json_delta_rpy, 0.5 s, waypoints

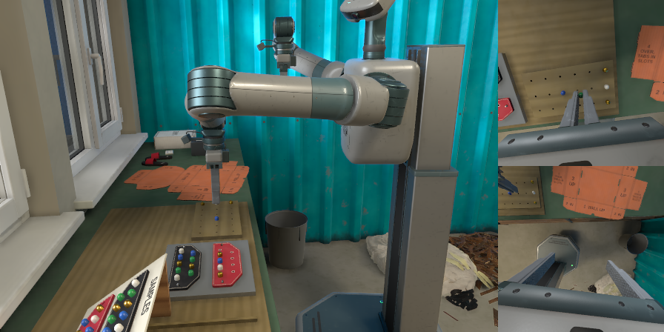R 324 -263 336, 0 0 -100, 0 -100 0, 128. L 533 92 73, 1 0 -100, 17 -98 0, 11. Base. Camera 300 1240 537, 10 -95 -29, -99 -10 -3

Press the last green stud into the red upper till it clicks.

{"right": {"position": {"x": 0.0, "y": 1.5, "z": 0.1}, "rotation": {"roll": -0.1, "pitch": 0.0, "yaw": 0.0}}, "left": {"position": {"x": -41.3, "y": 194.4, "z": 3.3}, "rotation": {"roll": -0.2, "pitch": 0.5, "yaw": 0.0}, "grip": 0.00}}
